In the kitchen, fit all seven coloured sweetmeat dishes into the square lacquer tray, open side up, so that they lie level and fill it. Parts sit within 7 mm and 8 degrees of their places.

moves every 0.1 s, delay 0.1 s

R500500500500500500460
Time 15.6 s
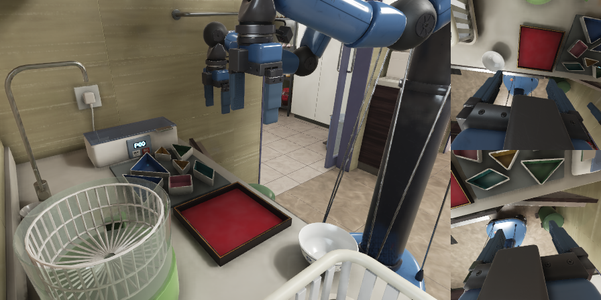C525 R494570483500600500446500584094e568534502 L514542383500600500446500584094e589503402

R501500499500500500460 L504500500
R503499498500500500460 L510499501
R505499496 L519507502
R507500495500500500460 L528519502
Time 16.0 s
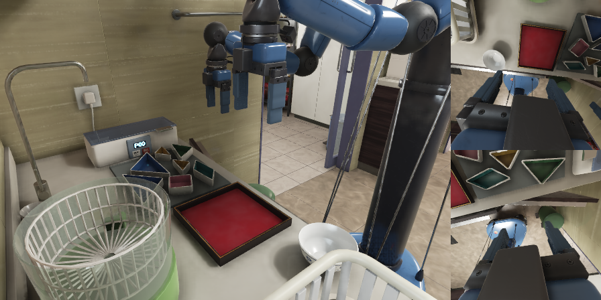C525 R494570482500600500446500584071e568534502 L516542384500600500446500584094e590505402

R510500493500500500460 L534528502
R511501492500500500464 L538533503
R511502492 L540534504
R510502492 L540531504
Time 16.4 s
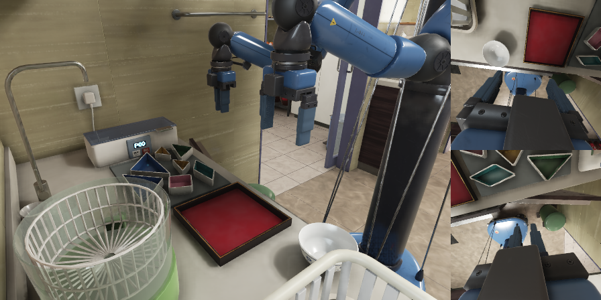C525 R498570479500600500446500584015e571535501 L532555385500600500446500584094e603519404

R510502492 L540527503
R511502492 L540524503
R511502492 L540520503
R510502492 L541518503
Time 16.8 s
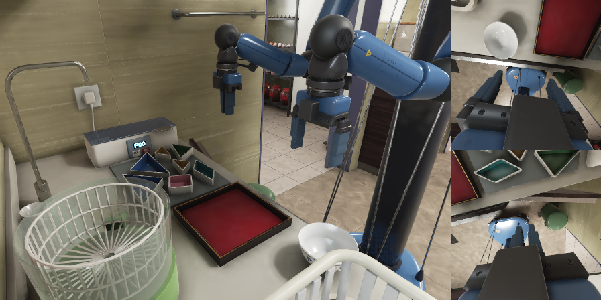C525 R503571475500600500446500584014e574536501 L550567386500600500446500584094e621531408

R510502492 L541516503
R510502492 L540513504
R511502492 L539511504
R511502492 L540509503
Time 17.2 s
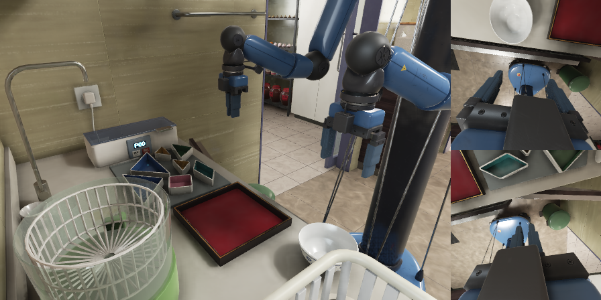C525 R507572471500600500446500584014e577537500 L568574387500600500446500584094e638538412

R510502492 L540507503
R510501491 L540505504
R510501492 L540503503
R511501492 L540502503
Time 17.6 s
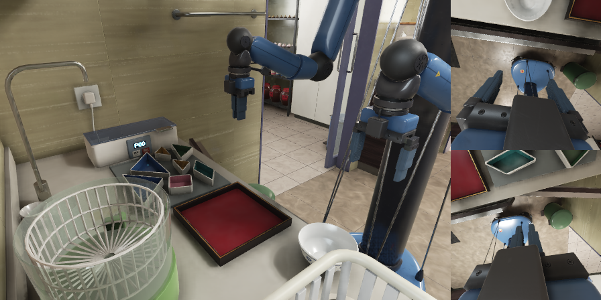C525 R512573467500600500446500584014e580538500 L586576388500600500446500584094e654542417

R511502492 L540500503
R510501492 L540498504
R510501492 L540496504
R510501492 L539495503
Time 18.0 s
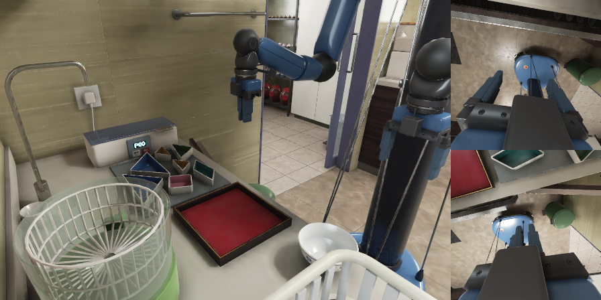C525 R516574464500600500446500584014e583539500 L604576390500600500446500584094e669542424

R510501492 L537494503
R509501493 L533494503
R506501495 L525495502
R504500496 L517496501
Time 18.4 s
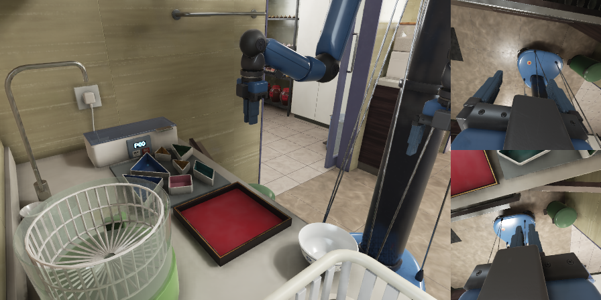C525 R520574460500600500446500584014e585539500 L619573391500600500446500584094e681539433

L509497501
L503499500
R500500500
hold
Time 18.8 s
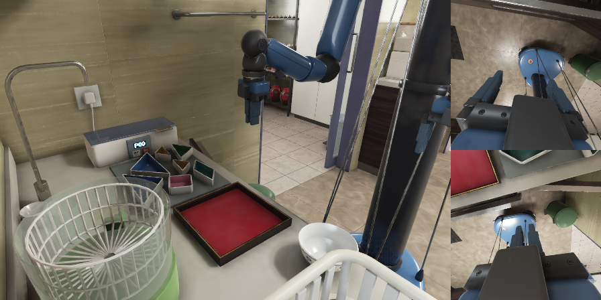C525 R521574460500600500446500584014e586540500 L623573391500600500446500584094e684538436

hold
B502500500
B506499501
L500500500 B512498502
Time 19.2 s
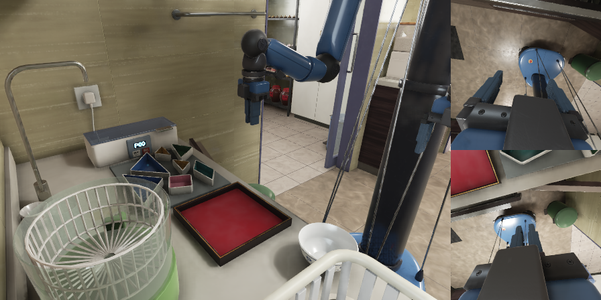C525 R521574460500600500446500584014e586540500 L622572391500600500446500584094e684538436

B518498502
R497501499500500500500 B524497503
B528496503
B532495504
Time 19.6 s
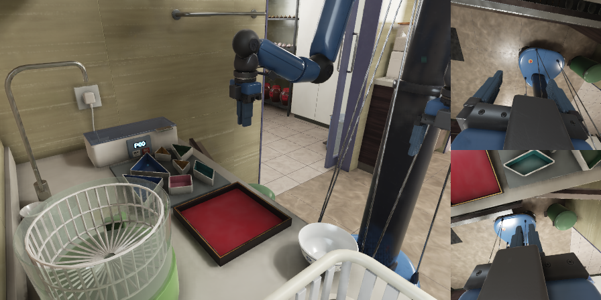C525 R513574455500600500446500584014e579540496 L615573387500600500446500584094e677538433

B535496504
B537496505
B537495505
B537495505
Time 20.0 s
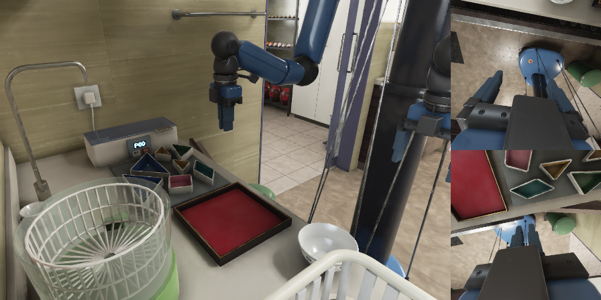C525 R499574446500600500444500583014e565540489 L602573380500600500445500583094e664538427

B537495504
B535495504
B532496504
B528497504
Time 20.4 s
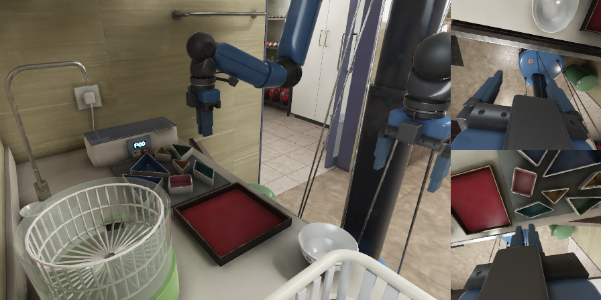C525 R484574437500600500443500582014e549540481 L588573372500600500443500582094e649538420

B524497503
B518497503
B512498502
R502499501 B507499501
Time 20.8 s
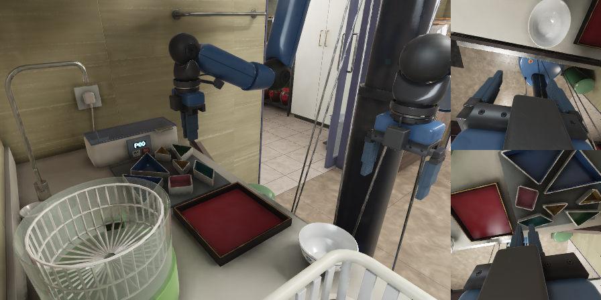C525 R475574431500600500443500582014e539540475 L580573367500600500443500582094e640538416

hold
hold
hold
hold
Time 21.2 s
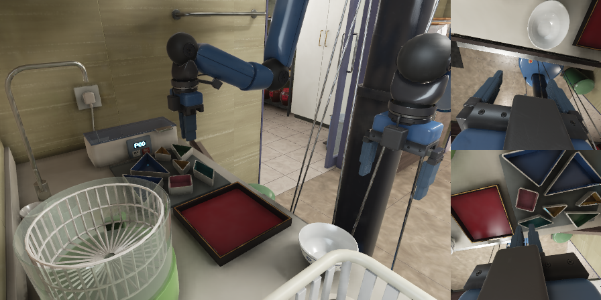C525 R475574431500600500442500582014e538540474 L580573367500600500443500582094e639538415

hold
hold
R494500502500505500500
R489500504500511500500
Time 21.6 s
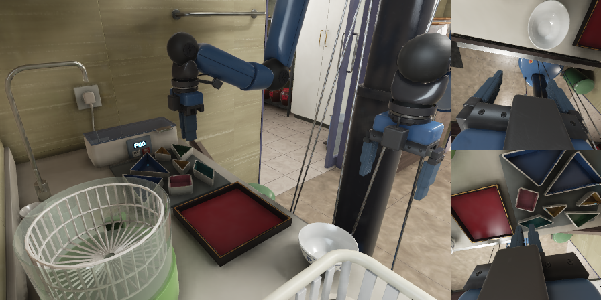C525 R475574431500600500443500582014e538540474 L579573367500600500443500582094e639538415

R482502506500514500500
R475505508500516500500
R470509509500516500500
R467514510500516500500
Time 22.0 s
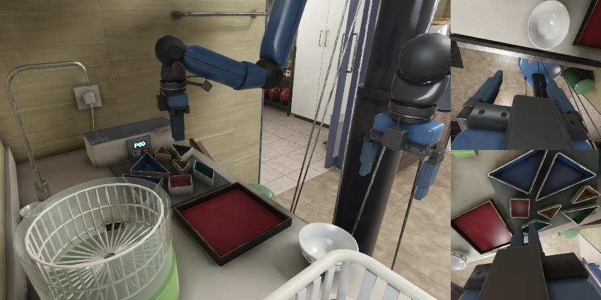C525 R466576434500600500463500593014e533538473 L580573367500600500443500582094e639538415

R465518510500516500500
R465522510500516500500
R466527511500516501500
R467530511500516501500
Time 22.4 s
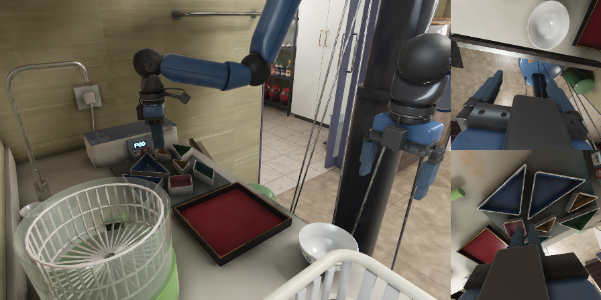C525 R450585438501600500487500599014e523535471 L579573367500600500443500582094e639538415

R470530509500515501500
R474529508500515501500
R481523506500513501500
R488515503500509501500
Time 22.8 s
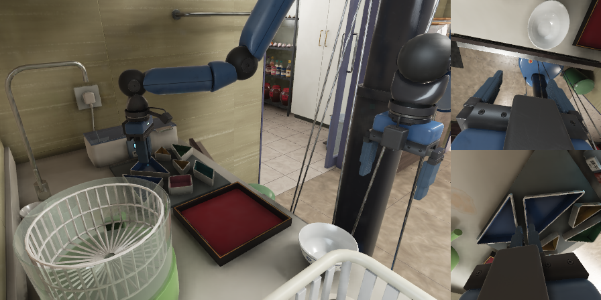C525 R438598443501600500511500599014e513530470 L579573367500600500443500582094e639538415

R495507501
R499501501500501500500
hold
hold
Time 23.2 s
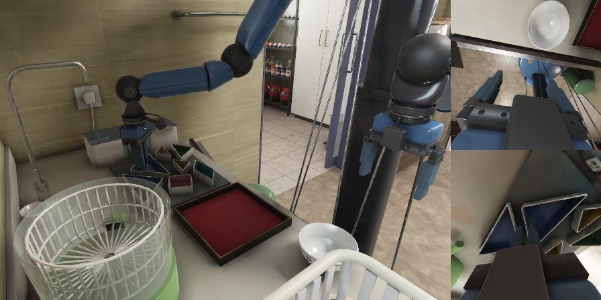C525 R435601443500600500517500599014e509528470 L579573367500600500443500582094e639538415

R499507499
R498514499
R499516500
R500515500
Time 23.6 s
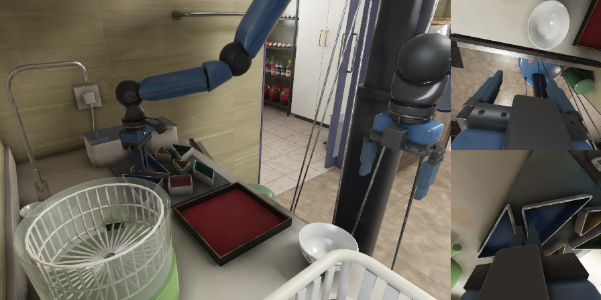C525 R435605443500600500516500599014e508527469 L579573367500600500443500582094e639538415

R500511500
R500507500
hold
hold
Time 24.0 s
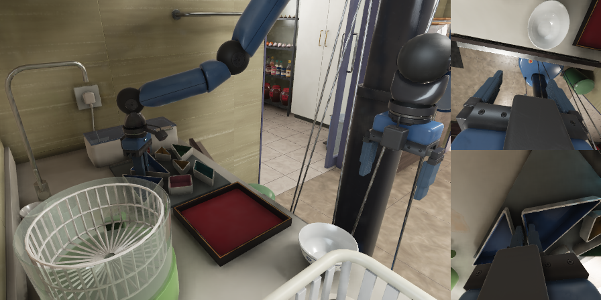C525 R435610443500600500516500599014e506526469 L579573367500600500443500582094e639538415

R500500500500500500486
hold
hold
hold
hold
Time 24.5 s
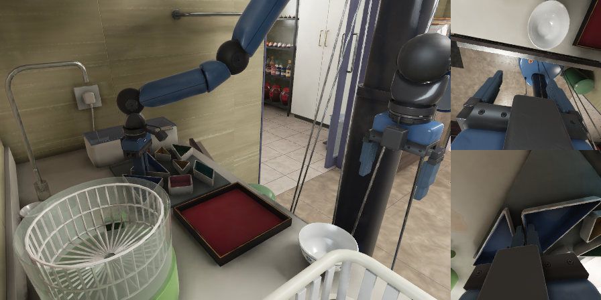C525 R435610443500600500516500599004e506526469 L579573367500600500443500582094e639538415

hold
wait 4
R501499501
hold
hold
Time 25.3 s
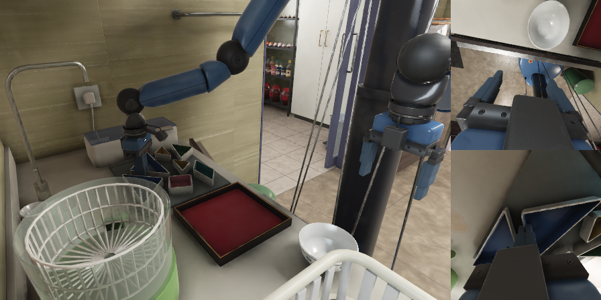C525 R435610443500600500516500599003e506526469 L579573367500600500443500582094e639538415

hold
R500495500
R500488500
R500477500
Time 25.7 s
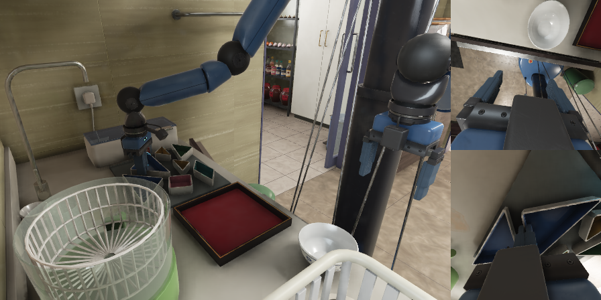C525 R435608443500600500516500599003e507526469 L579573367500600500443500582094e639538415

R502470499
R507476496
R514487492
R523493485
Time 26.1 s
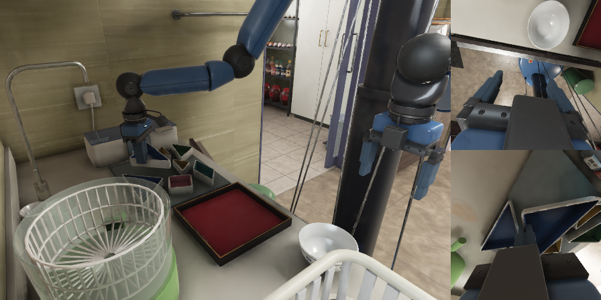C525 R437598442500600500516500599003e511529470 L579573367500600500443500582094e639538415

R532497479
R539498476
R543498474
R544499473
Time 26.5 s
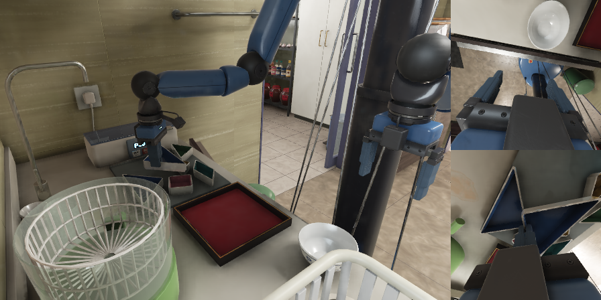C525 R452597433500600500516500599003e521534469 L579573367500600500443500582094e639538415

R544500473
R544500473
R543500473
R543500473
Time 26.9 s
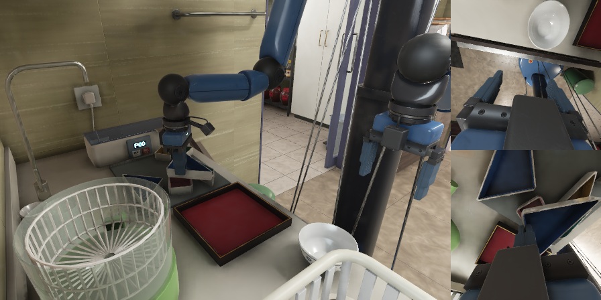C525 R471597420500600500516500599003e533538469 L579573367500600500443500582094e639538415

R544500473
R544500473
R543500473
R543502473
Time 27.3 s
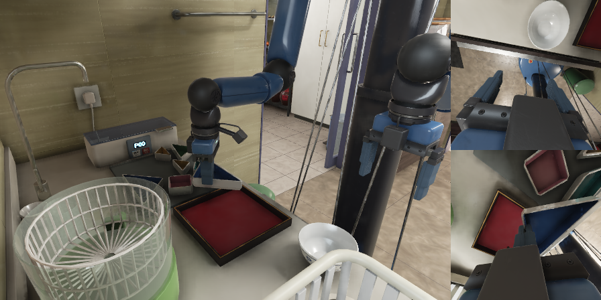C525 R491597408500600500516500599003e541539470 L579573367500600500443500582094e639538415

R543503473
R539504476
R533505479
R524504485
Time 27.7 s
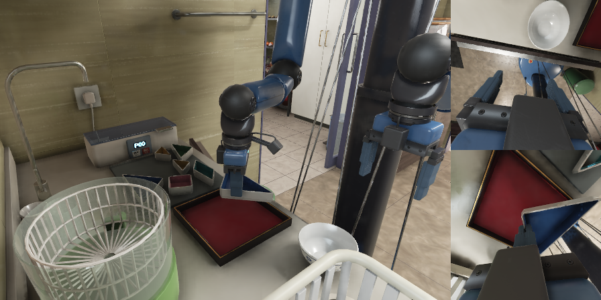C525 R508599397500600500516500599003e545540468 L579573367500600500443500582094e639538415

R515503491
R507501495
hold
hold
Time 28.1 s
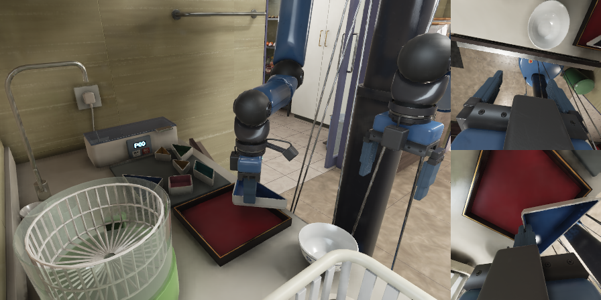C525 R514600393500600500516500599003e547539466 L579573367500600500443500582094e639538415

hold
hold
R499506501
R498514501
R499516501
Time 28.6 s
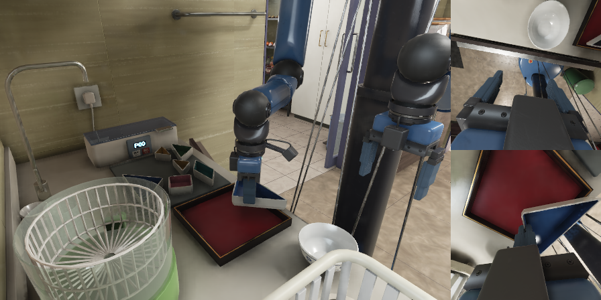C525 R514601393500600500516500599003e546539466 L579573367500600500443500582094e639538415

R500514501
R501512502
R502510502
R502507502
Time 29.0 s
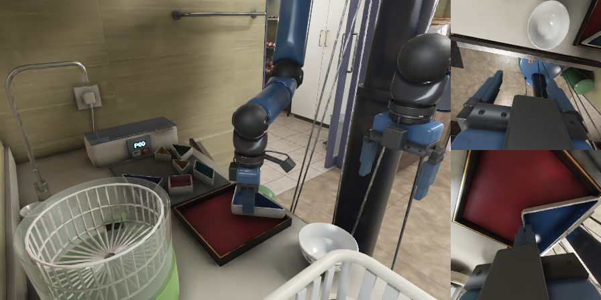C525 R514608393500600500516500599003e546539466 L579573367500600500443500582094e639538415

R501505501500499500511
R500503500
hold
hold
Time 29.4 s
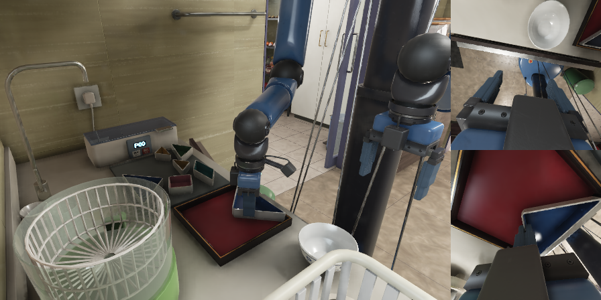C525 R514610394500600501516499599003e546539466 L580573367500600500443500582094e639538415

R500500500
hold
hold
hold
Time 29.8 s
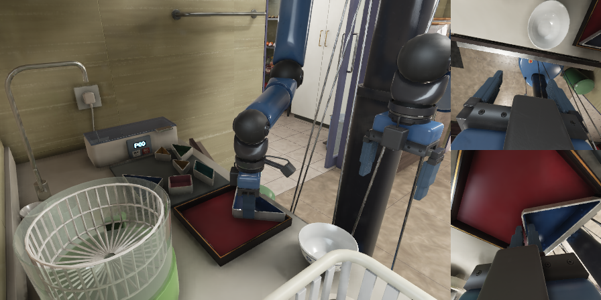C525 R514611394500600500516500599014e546539466 L579573367500600500443500582094e639538415

R500487500
R499476501
R493474504
R486478508
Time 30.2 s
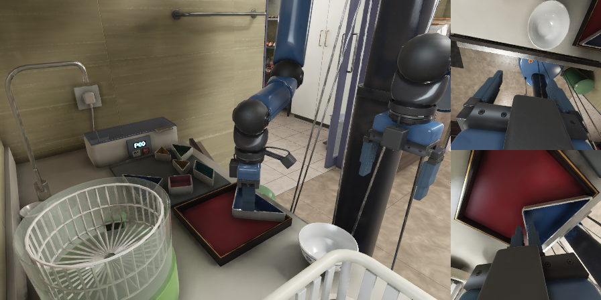C525 R514604394500600500516500599014e547540467 L579573367500600500443500582094e639538415

R476485514
R467492519501501500500
R460496522
R456498524
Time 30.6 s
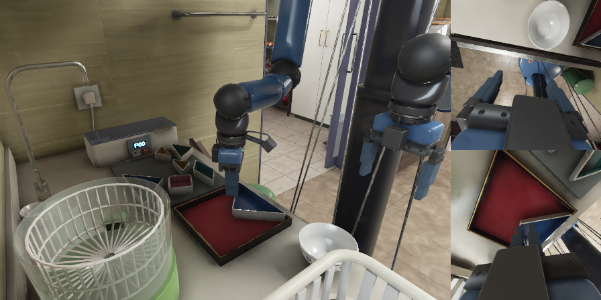C525 R502598401500600500516500599014e545540468 L580573367500600500443500582094e639538415

R454499525
R454499525
R455499525
R455500526500501501500
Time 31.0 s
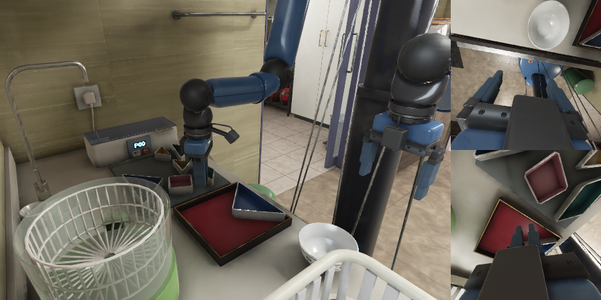C525 R482598412501600500516500599014e539539469 L579573367500600500443500582094e639538415

R454500525
R455501525
R455502525
R455504525
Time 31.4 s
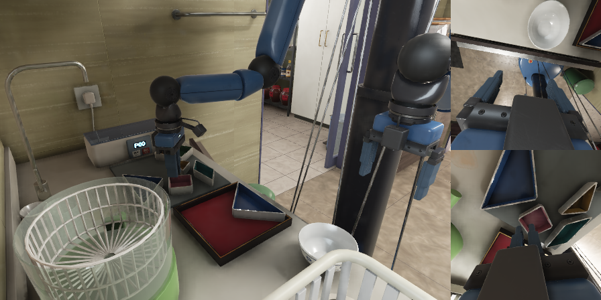C525 R461598424500600500517500599014e529536468 L579573367500600500443500582094e639538415

R460505522
R466505519
R475504514
R484503509
